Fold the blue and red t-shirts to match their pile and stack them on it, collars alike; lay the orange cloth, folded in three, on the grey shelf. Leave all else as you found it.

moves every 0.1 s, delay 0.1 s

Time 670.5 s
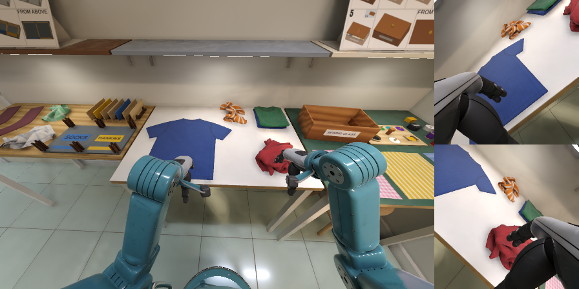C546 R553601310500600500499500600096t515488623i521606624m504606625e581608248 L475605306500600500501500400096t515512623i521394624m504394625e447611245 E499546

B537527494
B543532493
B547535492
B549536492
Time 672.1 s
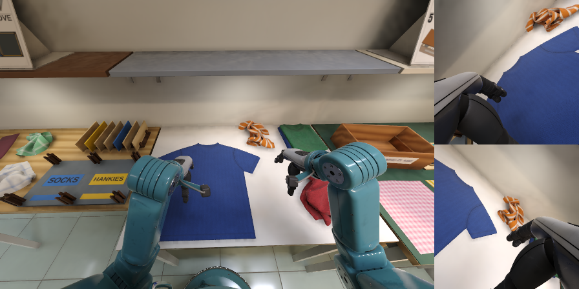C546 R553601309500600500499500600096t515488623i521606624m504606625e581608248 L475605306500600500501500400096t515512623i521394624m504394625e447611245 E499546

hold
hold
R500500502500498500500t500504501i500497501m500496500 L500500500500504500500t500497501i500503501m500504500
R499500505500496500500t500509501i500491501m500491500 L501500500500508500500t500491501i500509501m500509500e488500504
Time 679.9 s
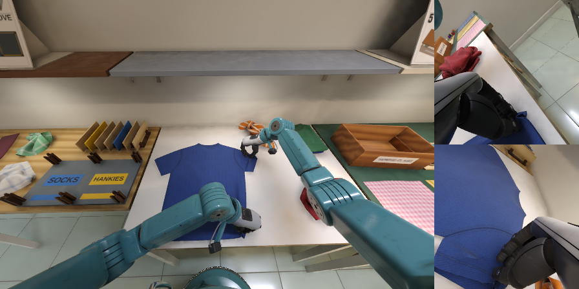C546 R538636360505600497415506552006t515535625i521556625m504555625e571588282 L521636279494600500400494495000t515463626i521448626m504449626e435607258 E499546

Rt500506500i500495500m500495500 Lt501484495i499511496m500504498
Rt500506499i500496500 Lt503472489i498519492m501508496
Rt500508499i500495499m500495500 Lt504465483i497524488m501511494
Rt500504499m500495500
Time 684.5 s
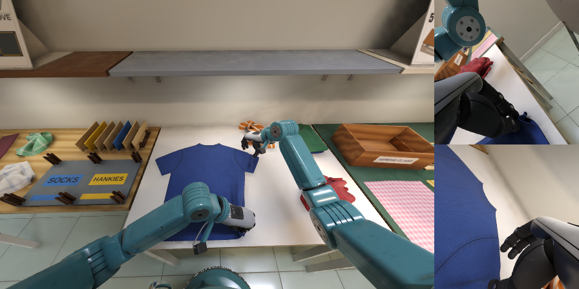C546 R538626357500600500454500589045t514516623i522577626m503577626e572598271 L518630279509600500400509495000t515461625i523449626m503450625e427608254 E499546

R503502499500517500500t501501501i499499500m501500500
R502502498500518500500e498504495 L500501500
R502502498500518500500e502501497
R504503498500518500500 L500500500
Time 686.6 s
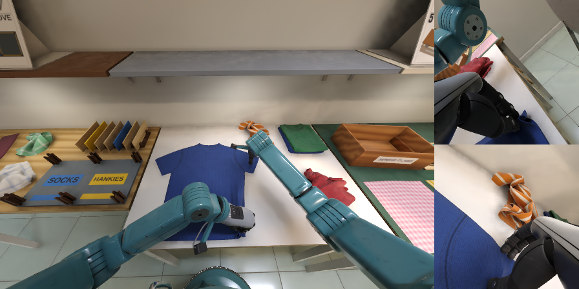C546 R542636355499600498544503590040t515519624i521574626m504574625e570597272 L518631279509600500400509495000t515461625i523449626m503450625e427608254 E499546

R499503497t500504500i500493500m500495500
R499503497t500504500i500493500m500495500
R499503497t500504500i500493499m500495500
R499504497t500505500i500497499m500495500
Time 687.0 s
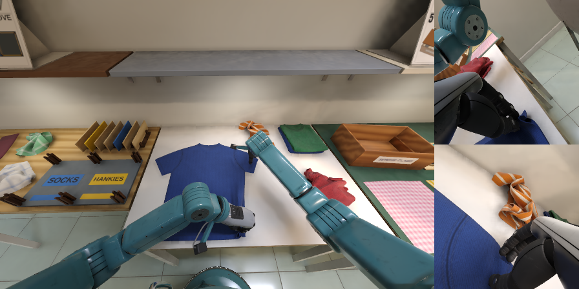C546 R541636355498600498544502590030t515524624i521570626m504568625e571598272 L518630279509600500400509495000t515461625i523449626m503450625e427608254 E499546

R498504496t500505500m500495500
Rt500505500m500495500
R498503496t500505500m500495500
R499503496t500505500i500497500m500494500
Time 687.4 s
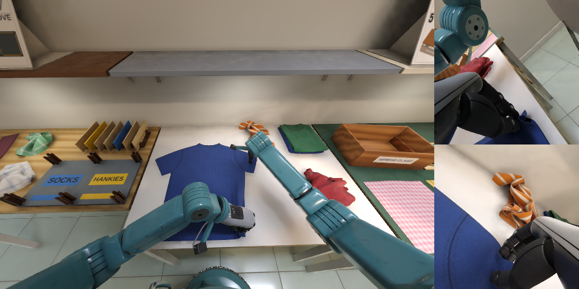C546 R541636354498600498544502590023t515529625i522571626m504563626e571598271 L518630279509600500400509495000t515461625i523449626m503450625e427608254 E499546

R499503496t500505500m500494500
R499504496t500505500i499497499m500494500
R499504496t500505500m500494500
Rt500505500m500494499
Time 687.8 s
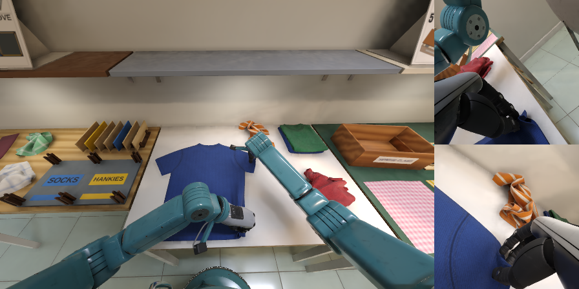C546 R541636353498600498544502590015t515535625i522573626m504557626e571598271 L518630279509600500400509495000t515461625i523449626m503450625e427608254 E499546

Rt500505500i500497499m500493499
Rt500505500m500498499
Rt500506500i500499500
Rt500507499
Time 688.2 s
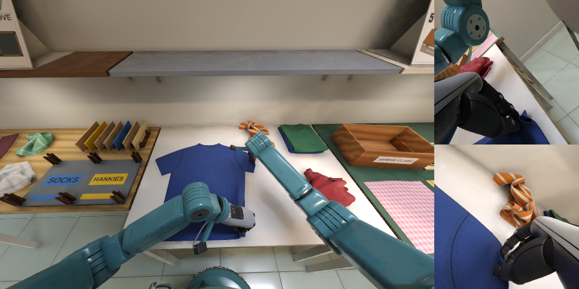C546 R541636353499600498544502590009t515539625i521572625m504554626e571598271 L518630279509600500400509495000t515461625i523449626m503450625e427608254 E499546

R499503498t500507499
Rt500506499
Rt500507498i500495499m500497498
Rt501517492i500487497m500492496
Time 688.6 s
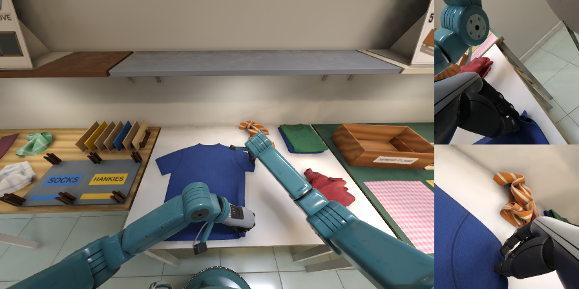C546 R541636353498600498544503590006t516543625i521573626m504555626e571598271 L518630279509600500400509495000t515461625i523449626m503450625e427608254 E499546

R500502498t503527486i499480494m501488494
R499501498t503528484i499479494m501487494
R499500498t501522487
R499499499t501521488
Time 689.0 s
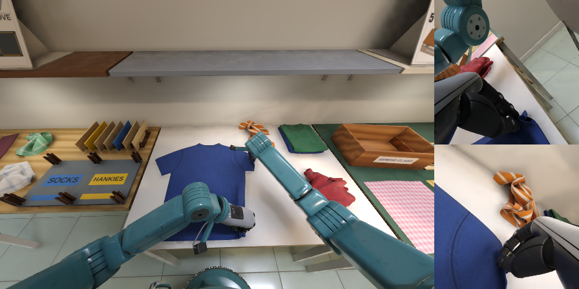C546 R541636353498600497544503590000t518551622i521565624m504554626e571598271 L518630279509600500400509495000t515461625i523449626m503450625e427608254 E499546

R500499499
R500499499
hold
R499498499
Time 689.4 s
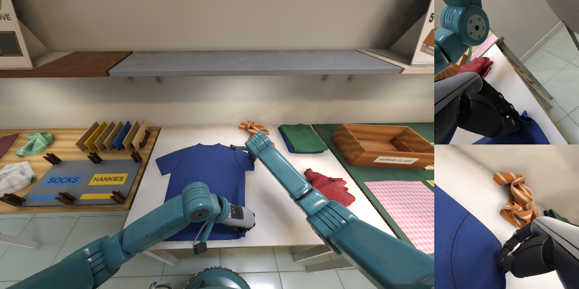C546 R541635353498600497544503590000t518552622i521565624m503553625e571598271 L518630279509600500400509495000t515461625i523449626m503450625e427608254 E499546

R499497499
R499496499
R498494499
R497491499t501521488
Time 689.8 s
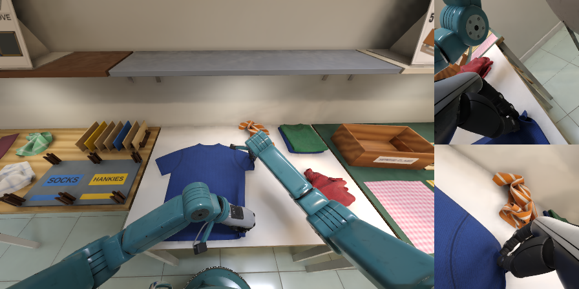C546 R540634353498600497544503590000t518552622i521566624m503553625e570598271 L518630279509600500400509495000t515461625i523449626m503450625e427608254 E499546

R496488499
R495485498
R493484498
R492485498i500481494
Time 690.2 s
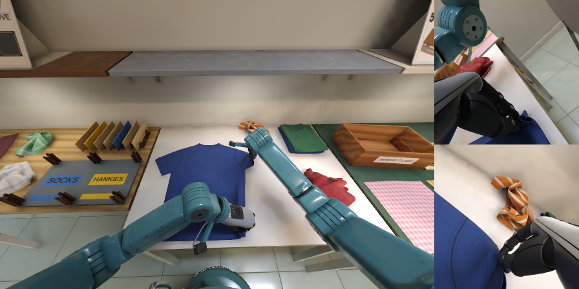C546 R539629352499600497544504590000t520558619i521571626m504547622e569597272 L518630278509600500400509495000t515461625i523449626m503450625e427607254 E499546

R493488498t499514492
R495491498
Rt498509494
Rt499510494
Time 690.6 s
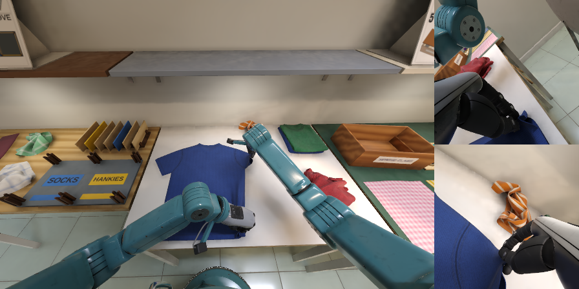C546 R538627352498600497544504590000t520562617i522567625m504545622e569596274 L518630279509600500401509495000t515461625i523449626m503450625e427608255 E499546

hold
hold
hold
hold
hold
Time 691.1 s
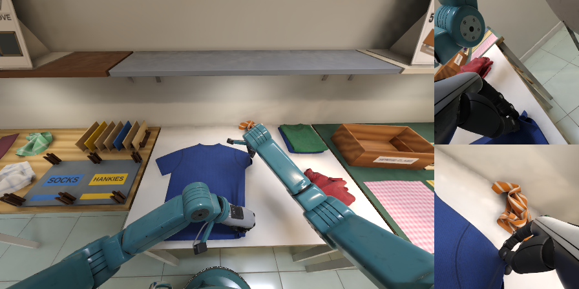C546 R537627352498600497543504590000t520562617i522567625m504545622e569596273 L518630279509600500400509495000t515461625i523449626m503450625e427608254 E499546

R497494500500498499500 L499499500500500498500
R494488500501495499500 L498499500500500497500
R490482501502492498500e505491508 L496499499500500495500
R488479501502491497500e508487512 L495498499500500494500
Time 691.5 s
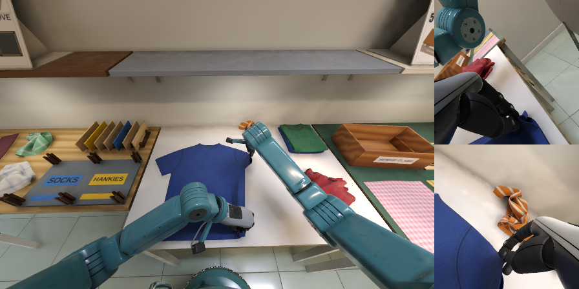C546 R535623353500600498537502593000t519563617i522567625m505543620e569595275 L517630279513599500401513495000t515461625i523449626m503450625e425608253 E499546

R486480500501491497500m500499500e504488512 L495498500500500493500
R484483500500491497500 L495499501500500493500
R482484500500490497500 L495499499500500493500
R480485500501490497500t500509494m500499500 L494499499500500492500
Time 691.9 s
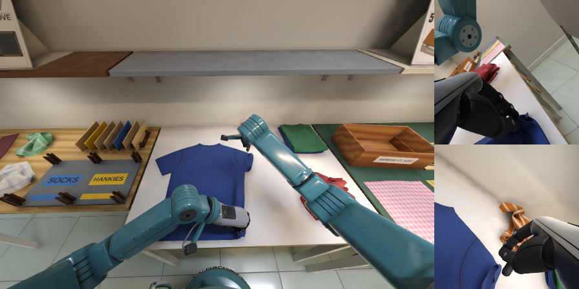C546 R529615353505600500524499597000t519563617i522567625m504543621e569590280 L515629278523597500403523495000t515461625i523449626m503450625e419608249 E499546

R478488500500490498500i499482494 L494499500500500493500
R477490499500491497500 L494499500500500494500
R477491499500491497500t499503498i499486496m500501501 L494499500501500494500
R477492499499492497500t498495501i499492498m500504502 L494499500500500494500
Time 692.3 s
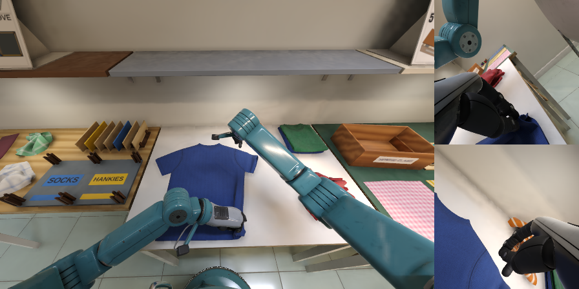C546 R519610353510600501510498599000t518562617i522567625m504542621e564588283 L513629278533594501406533495000t515460625i523449626m503450625e414607246 E499546

R476494499499493497500t497488504i499498500m500506503 L493499500500500494500
R476495499499493497500t497485505i500502501m500507504 L494499501500499495500
R481498498499494498500 L495500500500499496500
R486499499499496499500i500502500 L496500500
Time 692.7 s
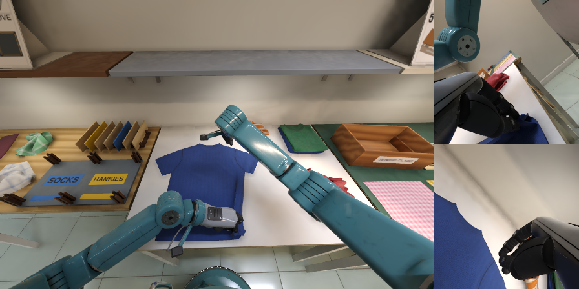C546 R510608352514599500500500600000t517551620i521568626m504548624e558585285 L512629278540592500408540495000t515460625i523449626m503449626e410607243 E499546

R493500499t497491503i500494500
hold
R500500500 L498498501500500500500
Ri500493500
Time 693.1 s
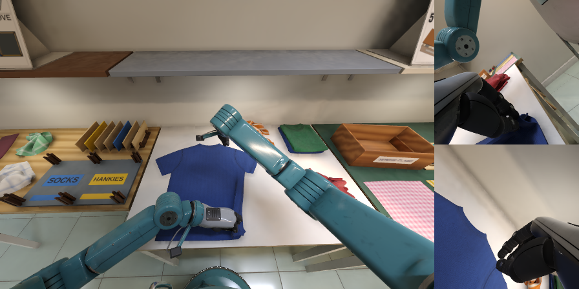C546 R508608352514599500498500600000t516546622i521562626m504548625e556584286 L511629278541591500409541495000t515460625i523449626m503449626e410607243 E499546

Ri500493500
Rt498495501m500504501 L498499500
R503500500500501501500t498487501i500502499m500507499
R509501500500503502500t499482501i500510500m500513501
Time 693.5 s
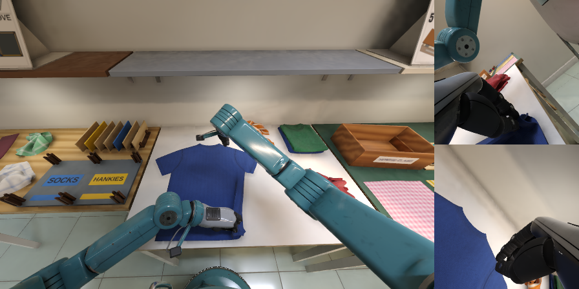C546 R509608352513599500499500600000t515540623i521556626m504552625e557585285 L511629278541591500409541495000t515460625i523449626m503449626e410607243 E499546

R515503501501506503500t500480500i500516499m500515500
R520504501501508504500t500481500i500518500m500517501
R523506502501509504500t500485500i500514500m500518500
R524508501501509504500i500509500m500514500
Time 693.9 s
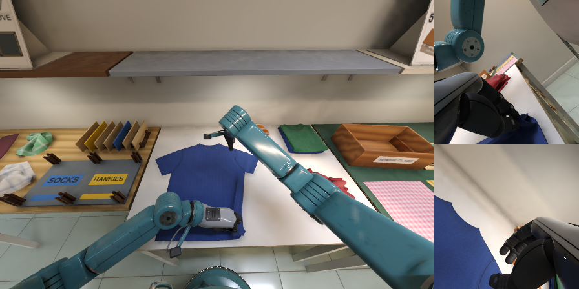C546 R516610353508600500510499600040t514518624i521575626m504571625e562588283 L511629278541591500409541495000t515460625i523449626m503449626e410607243 E499546

R523509501500508504500t501496501e517506493
R522510501500508504500
R522511501500509503500
R521513501500509503500
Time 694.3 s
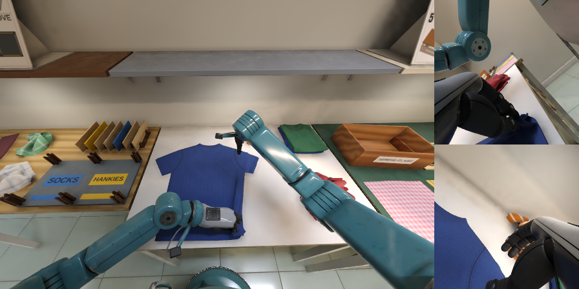C546 R526614353502600500522500597050t515514625i521579625m504579625e568591280 L511629278541591500409541495000t515460625i523449626m503449626e410607243 E499546

R520513501500508502500
R519515500500508501500
R517515500500508501500
R517517500499508500500
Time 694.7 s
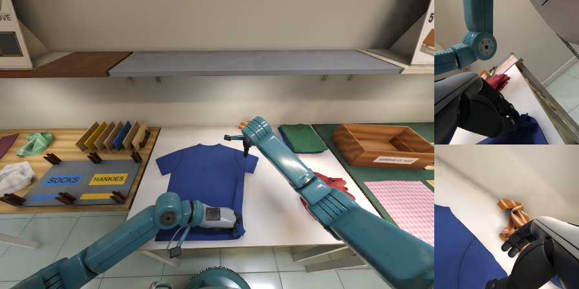C546 R534620353499600500534501594050t515514625i521579625m504579625e572593276 L511629278541591500409541495000t515460625i523449626m503449626e410607243 E499546

R515519500499507500500
R512521499499506500500
R508521499500505500500
R505523499
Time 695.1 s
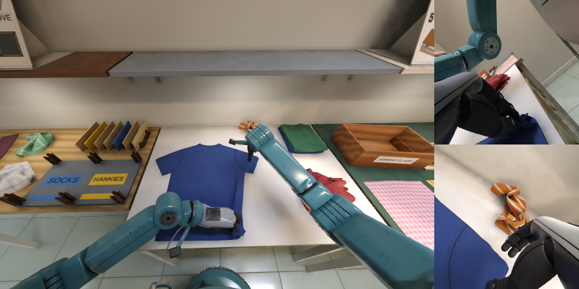C546 R540629353499600498543502590050t515514625i521579625m504579625e572596273 L511629278541591500409541495000t515460625i523449626m503449626e410607243 E499546

R501520499
R500515500
R499509500
hold
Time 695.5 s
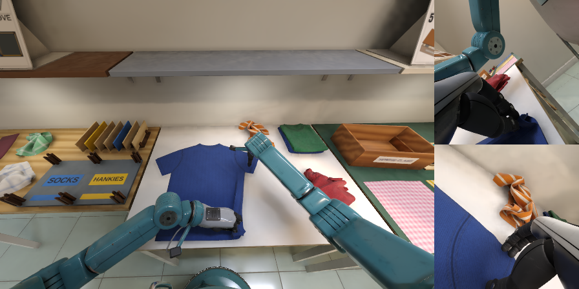C546 R540636353499600499543501590050t515514625i521579625m504579625e572597271 L511629278541591500409541495000t515460625i523449626m503449626e410607243 E499546

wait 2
R499501500499500500500
Rt500506500i500497500m500497500
R499501499t500507500i500495500m500495500
Rt500507500
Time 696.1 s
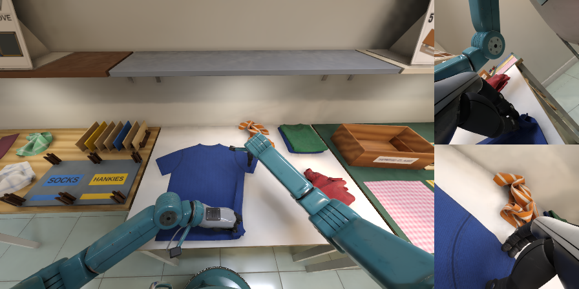C546 R540636353499600499543501590047t515516625i521578625m504578625e572597272 L511629278541591500409541495000t514460625i523449626m503449626e410607243 E499546

Rt500505500i500495500m500496500
Rt500505499i500495500m500496500
Rt500505500i500495500m500496501
Rt500505500i500495500m500496501
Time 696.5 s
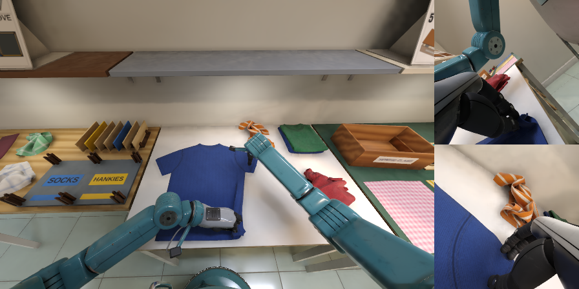C546 R540636353499600499543501590036t515522624i521574626m504573625e572597272 L511629278541591500409541495000t514460625i523449626m503449626e410607243 E499546

Ri500494500m500495500
Rt500504500i500494500m500494500
Rt500505500i500493500m500494500
Rt500505500i500492500m500495500
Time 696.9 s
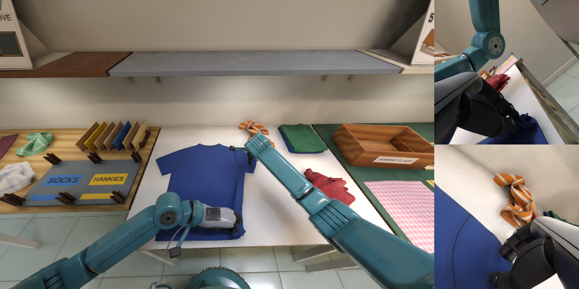C546 R540636353499600499543501590027t516527625i522571626m504567626e572597272 L511629278541591500409541495000t514460625i523449626m503449626e410607243 E499546

Rt500505500i499497499m500494500
Rt499505500m500494500
Rt499505500m500494500
Rt500505499i500497499m500494499
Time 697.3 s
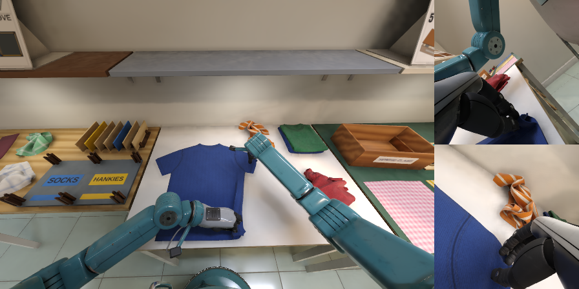C546 R540636353499600499543501590018t515533625i521571626m505561626e572597271 L511629278541591500409541495000t514460625i523449626m503449626e410607243 E499546

Rt500506499i500498499m500494499
Rt500505500m500494500
Ri500499500m500495500
Rt500503500m500495500
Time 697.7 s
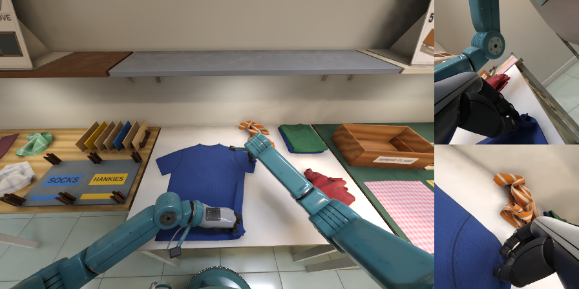C546 R540636353499600499543501590010t515538625i521571625m505555626e572597272 L511629278541591500409541495000t514460625i523449626m503449626e410607243 E499546

Rt500505500i500499500m500494499
Rt500507500m500493499
Rm500499499
Rt500506499
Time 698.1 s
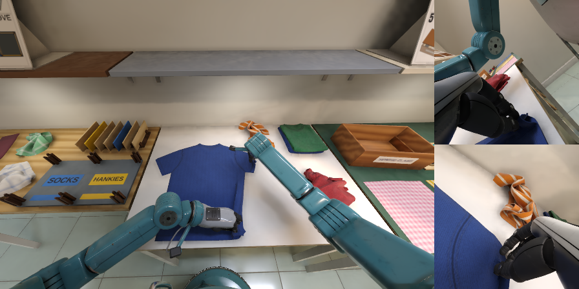C546 R540635353499600499543501590006t515541626i521571626m504553627e572597272 L511629278541591500409541495000t514460625i523449626m503449626e410607243 E499546

Rt500506498i500496500m500495498
Rt501512495i500491498m500490497
Rt501518493i499488497m500488496
Ri499490497
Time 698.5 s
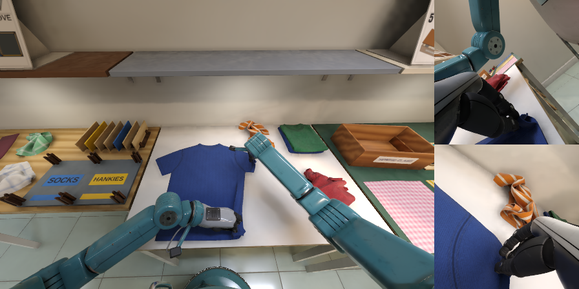C546 R540635353499600499543501590000t516545624i521565625m504553627e572597272 L511629278541591500409541495000t514460625i523449626m503449626e410607243 E499546

hold
R500502498i500495499
R500502497
hold
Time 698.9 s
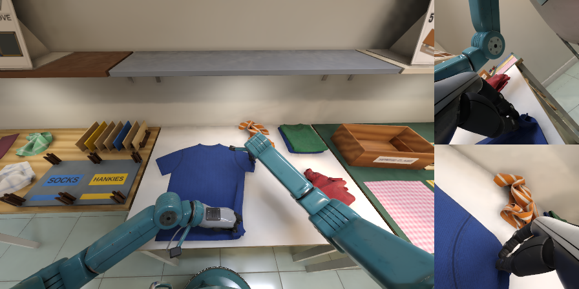C546 R540635353499600499543501590000t517548624i521563624m503552627e572597271 L511629278541591500409541495000t514460625i523449626m503449626e410607243 E499546

R499502497
hold
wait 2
R499502497
hold
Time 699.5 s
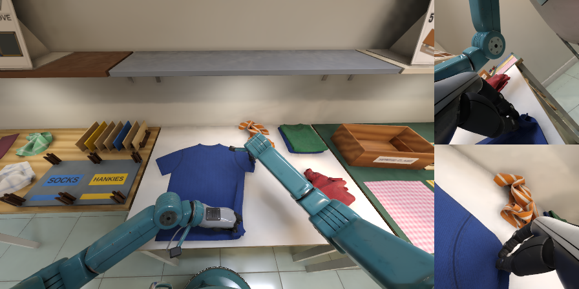C546 R540635352499600499543501590000t517548624i521563624m503552627e572598271 L511629278541591500409541495000t514460625i523449626m503449626e410607243 E499546

R499502497
hold
R499502497
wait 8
R499499497
R499496497
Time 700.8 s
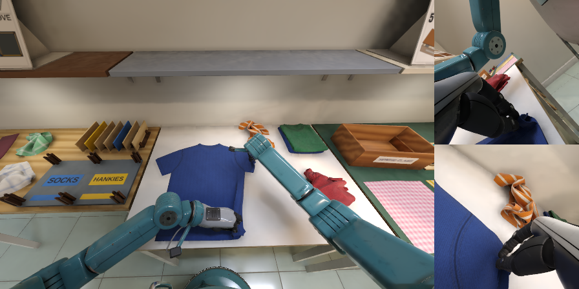C546 R540635352499600499543501590000t517548624i521563624m503552627e572598271 L511629278541591500409541495000t514460625i523449626m503449626e410607243 E499546

R499492498e503497503
R499488500
R498487500
R497488499
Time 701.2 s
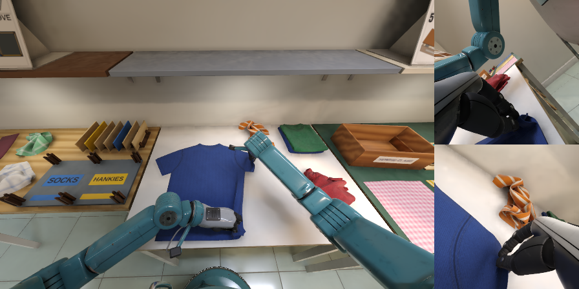C546 R540632352499600498543502590000t518550623i521564625m503549626e573596272 L511629278541591500409541495000t514460625i523449626m503449626e410607243 E499546

R495488499
R495488499
R494488500
R494489500
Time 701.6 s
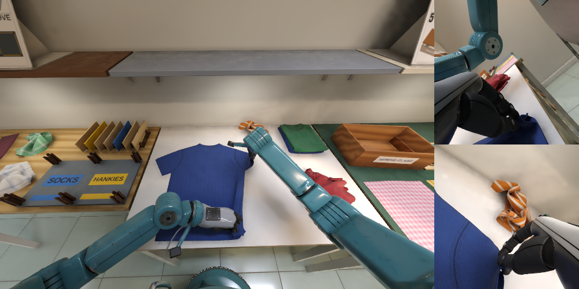C546 R538627351499600498543502590000t518553622i521563625m504546625e572595274 L511629278541591500409541495000t514460625i523449626m503449626e410607243 E499546

R493489499
R493489498
R493490499
R495495500
